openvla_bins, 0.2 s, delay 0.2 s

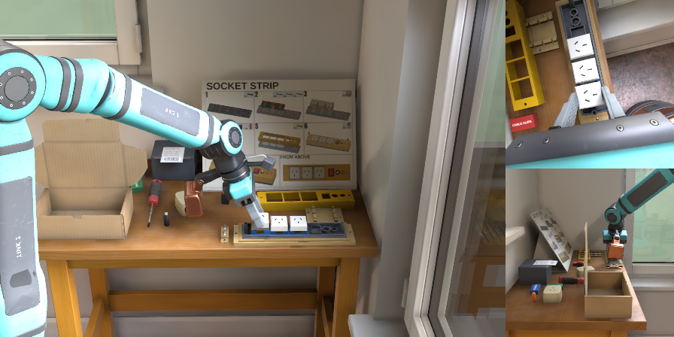R 14 115 1622, 40 81 43, 2 47 -88, 44. Base. Camera 918, 0 -88 -47

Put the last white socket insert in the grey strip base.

129 130 129 128 128 128 78 128 128 128
